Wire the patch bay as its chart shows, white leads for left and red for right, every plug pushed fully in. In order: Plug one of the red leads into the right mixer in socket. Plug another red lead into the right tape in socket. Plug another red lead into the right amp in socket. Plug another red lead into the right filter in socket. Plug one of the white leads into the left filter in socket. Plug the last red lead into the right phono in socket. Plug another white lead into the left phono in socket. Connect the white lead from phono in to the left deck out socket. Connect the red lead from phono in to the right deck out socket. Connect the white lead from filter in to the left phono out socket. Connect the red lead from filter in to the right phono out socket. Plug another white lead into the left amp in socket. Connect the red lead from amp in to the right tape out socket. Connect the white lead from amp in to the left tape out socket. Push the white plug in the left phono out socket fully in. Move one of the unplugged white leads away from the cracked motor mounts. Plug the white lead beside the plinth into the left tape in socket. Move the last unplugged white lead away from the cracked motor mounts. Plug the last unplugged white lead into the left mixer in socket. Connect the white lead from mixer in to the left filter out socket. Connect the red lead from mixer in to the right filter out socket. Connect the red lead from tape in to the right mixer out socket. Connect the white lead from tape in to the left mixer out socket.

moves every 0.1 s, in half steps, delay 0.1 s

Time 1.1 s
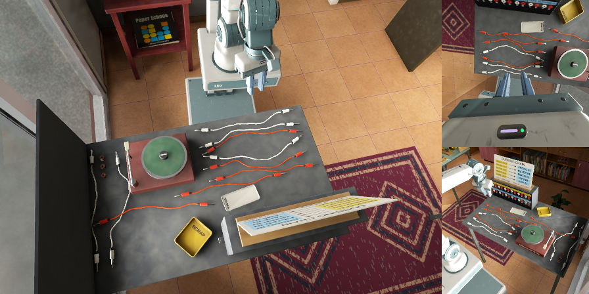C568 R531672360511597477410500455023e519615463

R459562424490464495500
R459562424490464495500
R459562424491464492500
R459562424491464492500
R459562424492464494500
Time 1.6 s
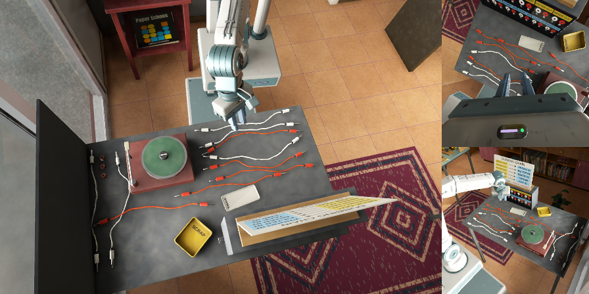C568 R520689340525594476430501429023e523617442

R460560426494464493500
R460560426493464492500
R458560427493464492500
R458558429493466492500
R460558426495466489500
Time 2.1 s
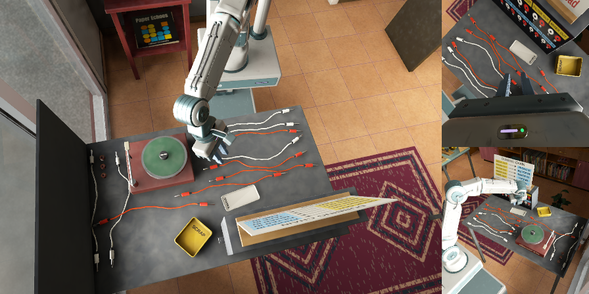C568 R509705321539590482457500410023e520627412

R458560427494466487500
R458560427496468487500
R461556430496470487500
R462554434495470485500
R469550451496474487500
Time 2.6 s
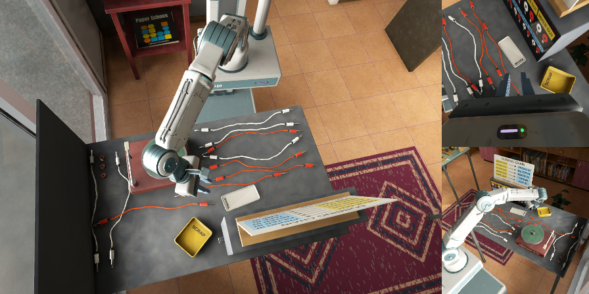C568 R498721301553585493486501401023e505651386

R481542470498480492500
R494524485499488498500
R498510494
hold
hold
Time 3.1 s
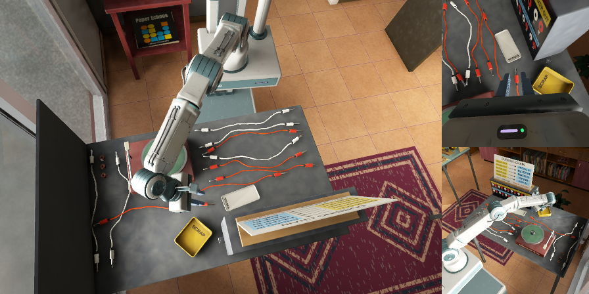C568 R494729296557582500500500400023e496671376

hold
R500502500
R500516500
R502536499
R502562499500498500500
R502576501
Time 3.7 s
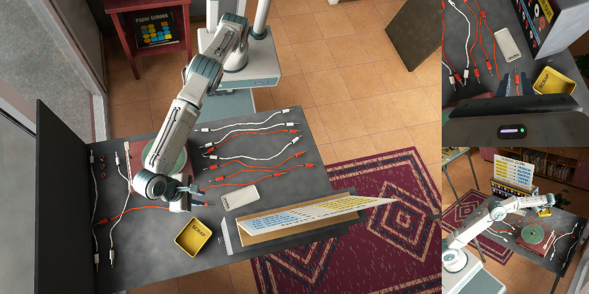C568 R494732296557582500499500400023e496671375

R501580502
R500570500
R500550500e504522491
R500530500e506514492
R500516500
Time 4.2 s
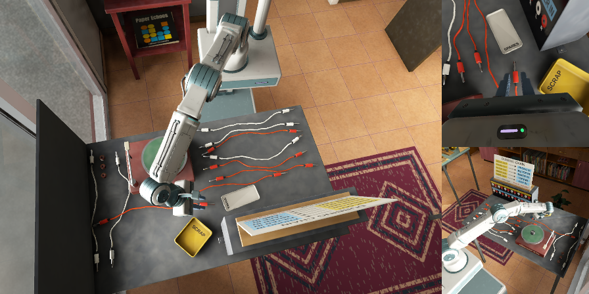C568 R495751296557582501500500400023e496678373

R500512500
R500510500
R500506500
hold
hold
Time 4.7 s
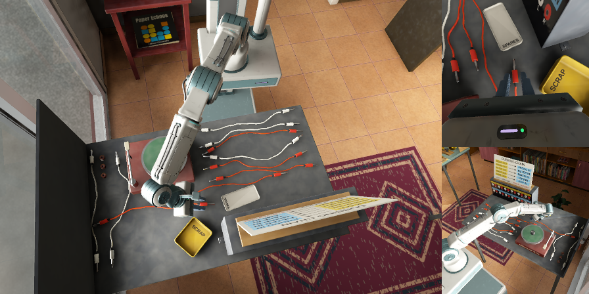C568 R495754296557582500500500400023e496680372

hold
R501504502
R501506502
R500504500
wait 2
R502502499
R504500501
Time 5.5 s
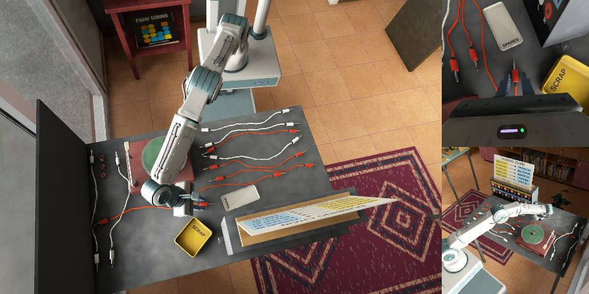C568 R495754296557582500500500400023e496680372

hold
R504502499
hold
R502502499500500500477
hold
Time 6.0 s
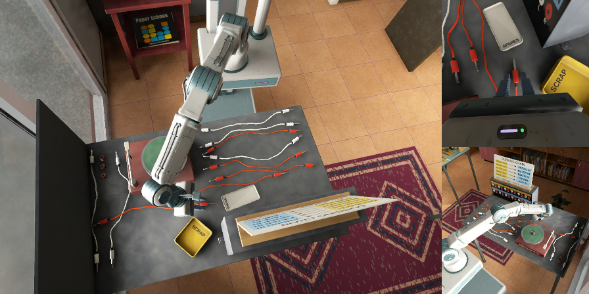C568 R495754296557582500500500400022e496679372

hold
hold
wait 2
R500482500
R500458500499500498500
R493430496499508496500
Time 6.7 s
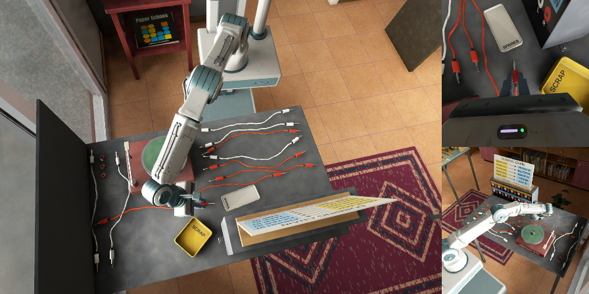C568 R495752296557582500500500400011e496679372

R483416492500518492500
R475408486500526487500
R470406484498532486500
R465406481497534484500
R465408481495534483500
